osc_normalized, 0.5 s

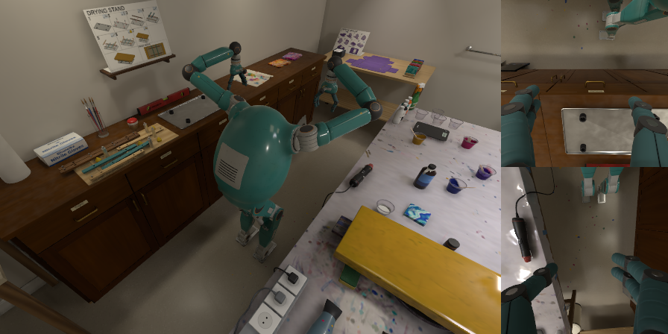R 408 -138 354, 0 0 -100, 1 100 0, 79, tips 0 -49 145, 12 48 147, -12 48 147. L 276 424 343, 1 0 -100, -100 0 -1, 126, tips 0 75 145, 12 -74 146, -12 -74 147. Base. Camera -781 -651 1007, 55 50 -67, 67 -74 0

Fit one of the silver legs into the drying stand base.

[0.000, 0.000, 0.000, 0.000, 0.000, 0.000, -0.27, 0.000, 0.000, 0.000, 0.000, 0.000, 0.000, 0.000, 0.000, 0.000, 0.000, 0.000, 0.000, 0.000, 0.000, 0.000, -1.00, 0.000, 0.000, 0.000, 0.000, 0.000, 0.000, 0.000, 0.000, 0.000, -0.113, -0.028, 0.204]
